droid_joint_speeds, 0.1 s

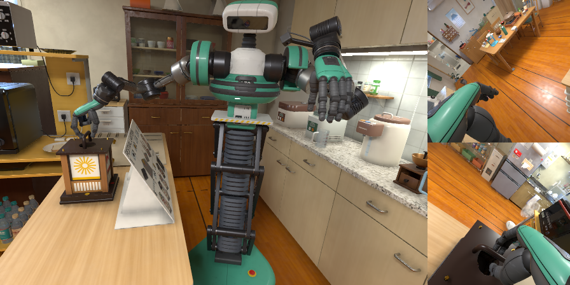R joints -31 56 38 114 30 -89 70, 328 -583 1082, 2 1 -100, 32 -95 -1, 23, tips 15 28 124, 24 66 125, 6 66 125, -10 40 62, -22 40 57. L joints 62 33 -35 103 41 -103 37, 535 167 1268, 0 0 -100, -100 0 0, 96, tips 15 12 123, 21 -106 124, 4 -106 125, -13 -107 122, -28 -104 102. Torso joints 434. Base. Camera 1145 -35 1367, -95 -8 -32, -10 99 6

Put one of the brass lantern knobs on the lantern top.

[0.00, 0.00, 0.00, 0.00, 0.00, 0.00, 0.00, 0.77, 0.000, 0.000, 0.000, 0.000, 0.000, 0.000, 0.000, 0.000, 0.000, 0.001, 0.012, 0.011, 0.000, 0.000, 0.000, 0.00, 0.00, 0.00, 0.00, 0.00, 0.00, 0.00, 0.00, 0.000, 0.000, 0.000, 0.000, 0.000, 0.000, 0.000, 0.000, 0.000, 0.000, 0.000, 0.000, 0.000, 0.000, 0.000, 0.000, 0.000, 0.000, 0.00]
